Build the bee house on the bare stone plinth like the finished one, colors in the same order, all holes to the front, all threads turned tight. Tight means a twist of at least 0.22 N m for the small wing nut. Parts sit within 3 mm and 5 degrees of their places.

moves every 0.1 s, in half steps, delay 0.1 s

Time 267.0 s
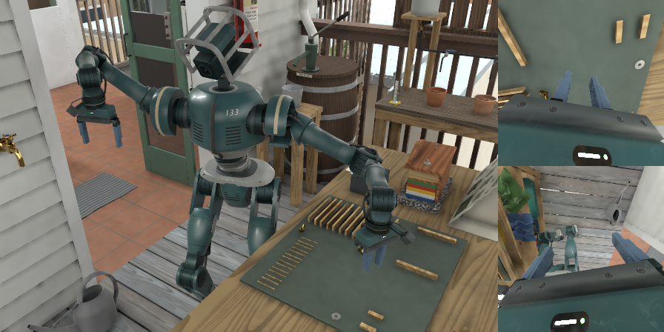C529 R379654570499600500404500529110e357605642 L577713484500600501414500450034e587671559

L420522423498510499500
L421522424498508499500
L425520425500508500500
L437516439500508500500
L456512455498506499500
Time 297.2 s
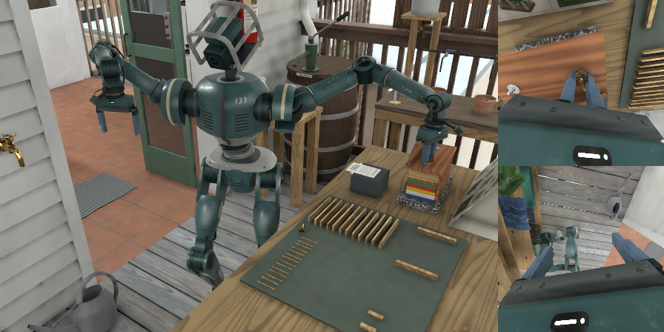C529 R388654592500600500403500523110e361605663 L653691599500600500411500454019e604625655

L499500497498612499500
L498500499498612499500
L498500499500612500500e505524509
L500500500500598500500
L500500500500522500500
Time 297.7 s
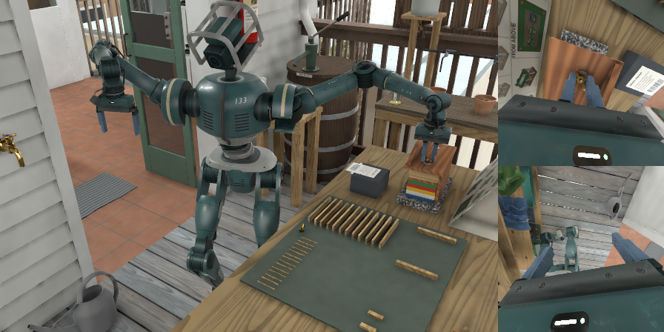C529 R388654592500600500403500523110e361605663 L653691599500600500416500554019e605629656

L500500500500436500527
L500500500499394502500
L500500500499388502500
L500500500500388500500e496484494
L500500500500386500500
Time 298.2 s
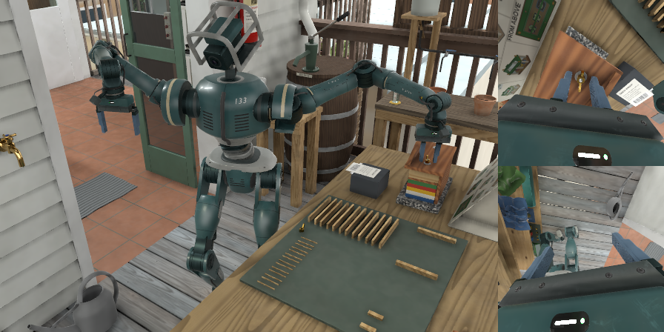C529 R388654592499600500403500523110e361605663 L653691599499600500401499512039e604627655

L500500500500388500500
L500500500502388501500
L500502500502388501500
L500502500500388500500e495482491
L499500502500388500500
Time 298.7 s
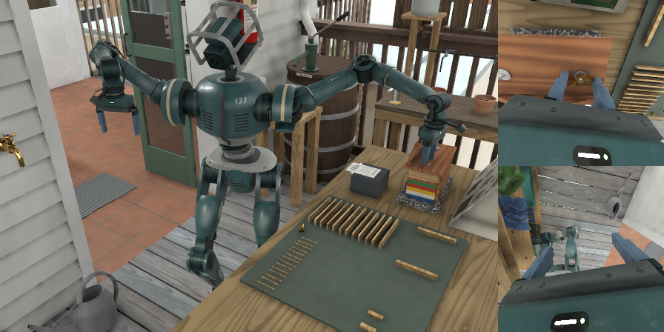C529 R388654592499600500403500523110e361605663 L653691599500600500440500420047e603622652

L500500500500386500500
L500500500500386500500
L500500500500394500473
L500500500500432500500
hold
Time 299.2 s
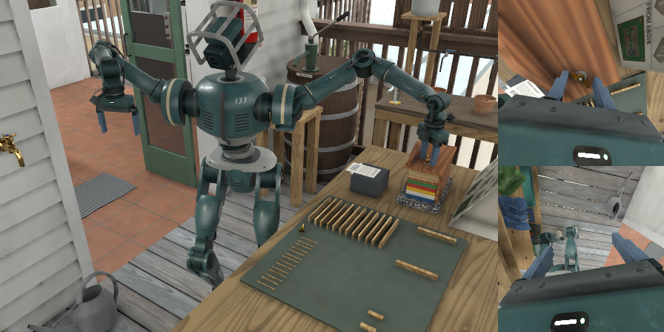C529 R388654592499600500403500523110e361605663 L653691599500600500537500407046e600615649

L500500500499496502500
hold
hold
hold
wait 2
L500500500501546498500
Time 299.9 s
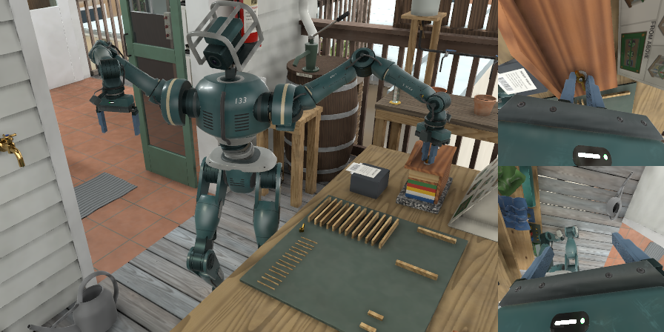C529 R388654592500600500403500523110e361605663 L653691599499600500548500412020e600615648

L500500500499594497500e509524521
L500500500498612499500
L500500500498612499500
L501500498500612500500
L501500498500612500500
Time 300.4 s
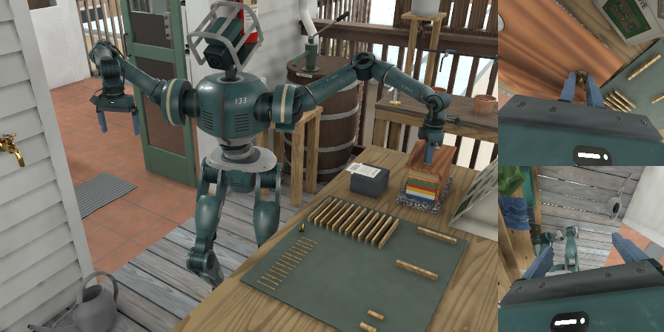C529 R388654592500600500403500523110e361605663 L653691599500600499475499403020e602620652

L501500498498614499500
L501500498498614499500e506526516
L499500497498612499500
L499500497498612499500
L499500497498612499500
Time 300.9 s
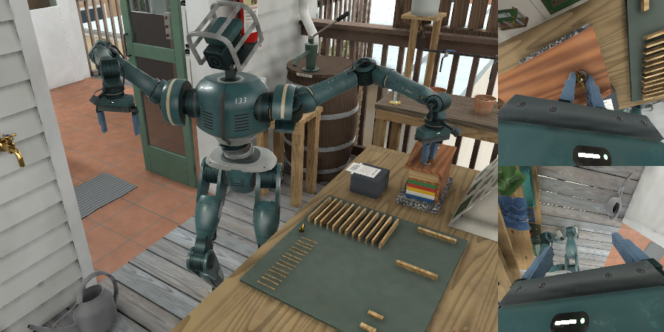C529 R388654592499600500403500523110e361605663 L653691599499600500404499474020e604626655

L498500499498612499500
L498500499498614499500e506520507
L498500499500598500500
L498500499500520500500
L500500500500436500526
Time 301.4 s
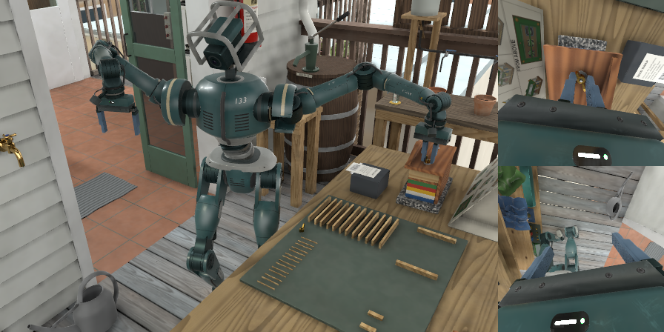C529 R388654592499600500403500523110e361605663 L653691599499600499426500567020e605631657

L500500500501394503500e498488495
L500500500501388503500
L500500500502388501500
L501500503500388500500
L500500500500388500500e493484495
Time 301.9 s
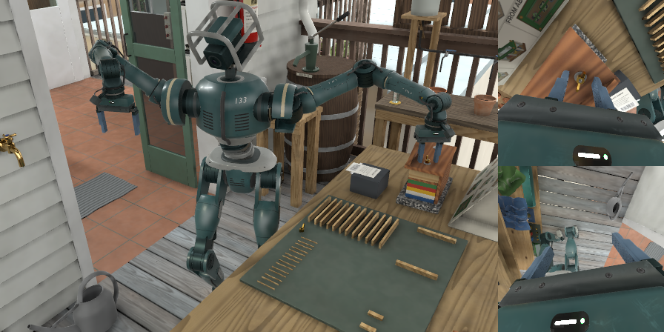C529 R388654592499600500403500523110e361605663 L653691599499600500400499491046e604627655

L500500500502388501500
L500500500502388501500
L500500500500388500500
L500500500500388500500
L500500500500388500500e495480487
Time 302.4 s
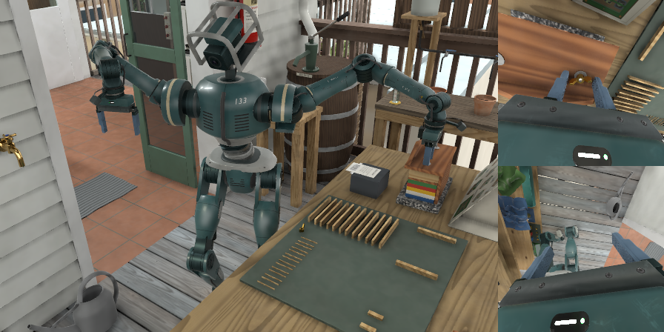C529 R388654592499600500403500523110e361605663 L653691599500600499458499409046e602621653

L500500500502386501500
L499500502501396503473
L500500500500434500500
L500500500500482500500
L500500500500542500500
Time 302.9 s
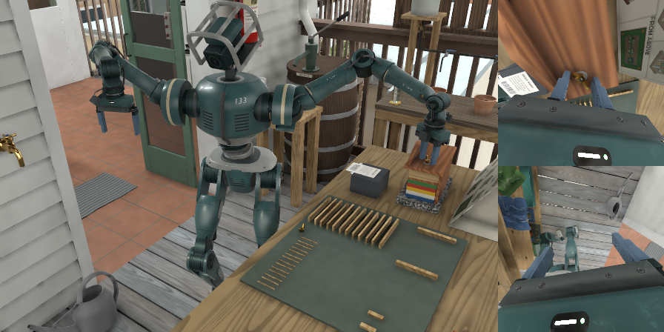C529 R388654592499600500403500523110e361605663 L653691599500600500545500411036e600616649

L500500504500588500500
L502500501498610499500
L500500500498614499500
L501500498498612499500e509528519
L501500498498612499500
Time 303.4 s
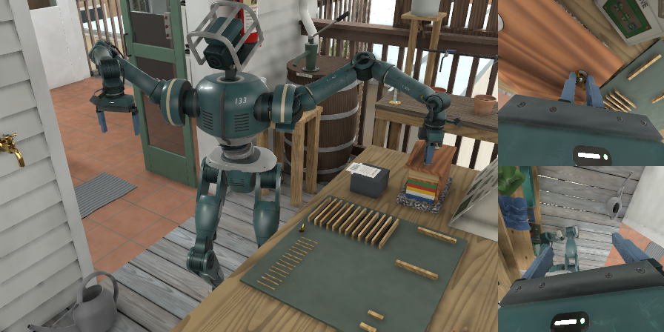C529 R388654592500600500403500523110e361605663 L653691599499600499475499403019e602620652

L501500498498612499500
L501500498499612497500
L501500498498614499500
L499500497498614499500e507526509
L499500497498614499500
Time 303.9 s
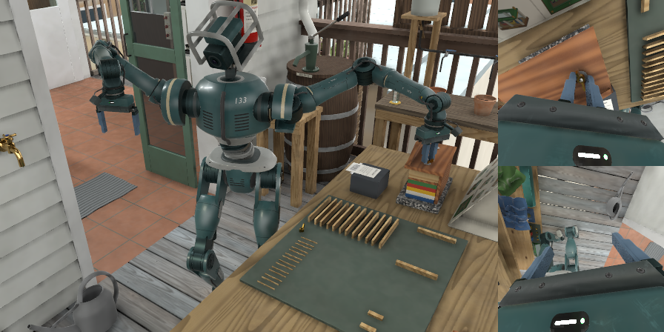C529 R388654592500600500403500523110e361605663 L653691599499600499404499474019e604626655

L498500499498614499500
L498500499500612500500
L498500499500598500500
L500500500500520500500
L500500500500436500527e500498500
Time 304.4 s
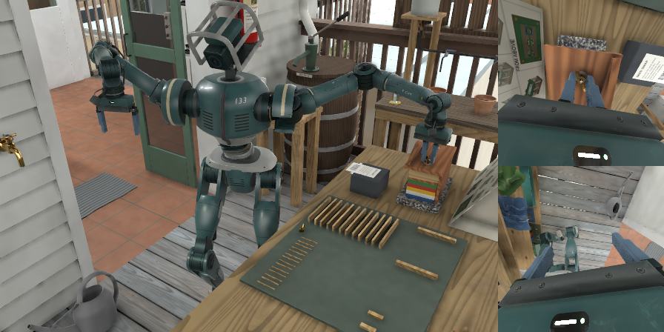C529 R388654592499600500403500523110e361605663 L653691599499600500426499567019e605631657

L500500500500396500500
L500500500499388502500
L500500500501388503500
L500500500502388501500
L500500500500386500500
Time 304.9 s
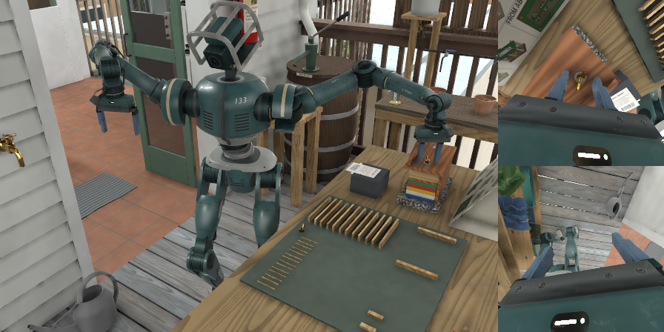C529 R388654592499600500403500523110e361605663 L653691599499600499400499492046e604627655

L499500502500388500500e493482495
L500500500502390501500
L501500498502388501500
L500500500500386500500
L499500502500386500500
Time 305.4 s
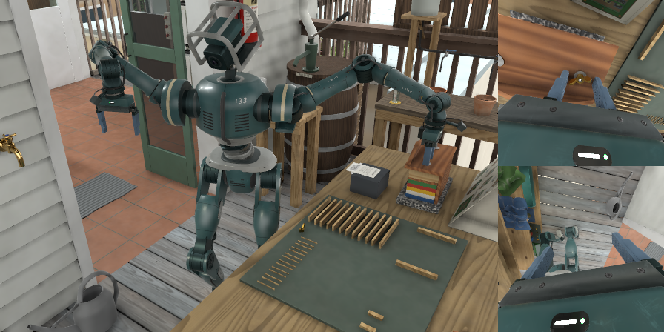C529 R388654592499600500403500523110e361605663 L653691599500600500457500410046e603621653

L499500502501388503500e493480486
L500500500501396503473
L501502498500432500500
L500500500
L500500500500496500500
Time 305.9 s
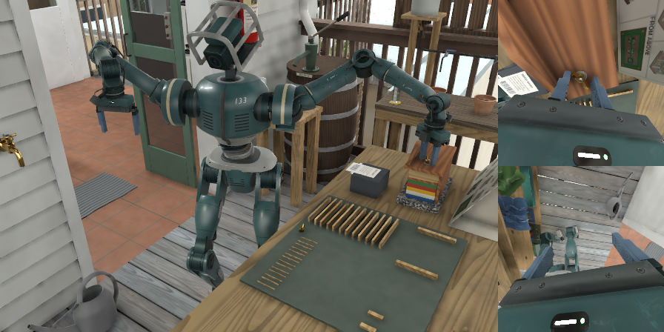C529 R388654592499600500403500523110e361605663 L653691599500600500546500411034e601616649

hold
hold
hold
hold
hold
L500500500500548500500
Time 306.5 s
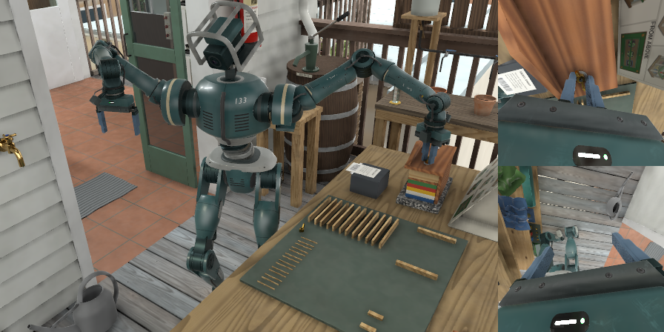C529 R388654592499600500403500523110e361605663 L653691599500600500548500412020e600616649

L500500500500594500500
L500500500500612500500
L500500500499612497500e509526521
L501500498499612497500
L501498498498612499500
